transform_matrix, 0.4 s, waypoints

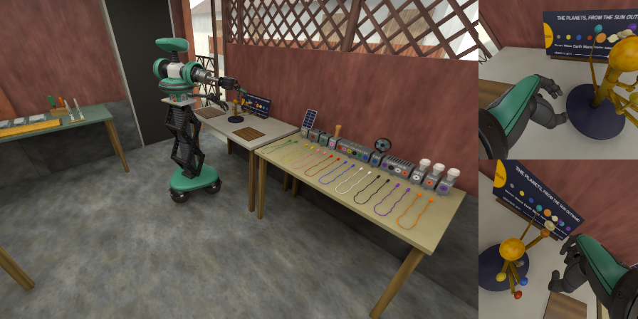R 461 -353 1039, -1 0 -100, 95 -30 -1, 24, tips 16 20 106, 16 74 108, 6 44 74, -10 40 65, -21 39 57. L 458 -149 902, 13 -51 -85, -96 -26 1, 40, tips 15 -20 124, 24 -74 125, 6 -75 125, -10 -41 66, -22 -39 60. Base. Camera -1255 -1616 1659, 68 51 -53, 60 -80 -1
right matrix: 0.304 0.953 -0.006 0.461 0.953 -0.304 0.000 -0.353 -0.002 -0.006 -1.000 1.039; gripper: 0.024; thumb: 0.016 0.020 0.106; index: 0.016 0.074 0.108; middle: 0.006 0.044 0.074; ring: -0.010 0.040 0.065; little: -0.021 0.039 0.057
left matrix: 0.229 -0.965 0.129 0.458 -0.819 -0.263 -0.511 -0.149 0.527 0.012 -0.850 0.902; gripper: 0.040; thumb: 0.015 -0.020 0.124; index: 0.024 -0.074 0.125; middle: 0.006 -0.075 0.125; ring: -0.010 -0.041 0.066; little: -0.022 -0.039 0.060
base: 0.000 0.000 0.000

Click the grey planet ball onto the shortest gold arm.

right matrix: 0.304 0.953 0.000 0.471 0.953 -0.304 -0.002 -0.411 -0.002 0.001 -1.000 1.093; gripper: 0.025; thumb: 0.016 0.019 0.106; index: 0.016 0.075 0.108; middle: 0.006 0.043 0.074; little: -0.021 0.039 0.059
left matrix: 0.229 -0.965 0.124 0.479 -0.819 -0.260 -0.511 -0.099 0.526 0.015 -0.851 0.967; thumb: 0.015 -0.019 0.124; little: -0.021 -0.039 0.060
